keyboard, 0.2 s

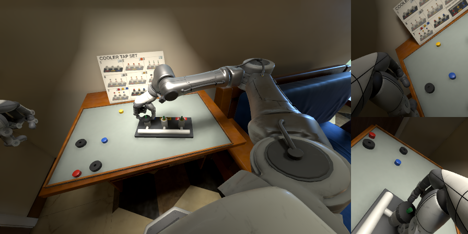R -147 416 418, 2 100 1, -100 2 -1, 29, tips 13 19 134, 17 82 135, 7 47 77, -11 44 69. L -438 281 215, 0 100 0, 24 0 -97, 15, tips 16 -28 122, 18 -73 123, 7 -47 80, -11 -44 71. Base. Camera 506, 0 70 71, 100 0 0

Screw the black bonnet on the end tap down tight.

R> q22 ring 0 0 1
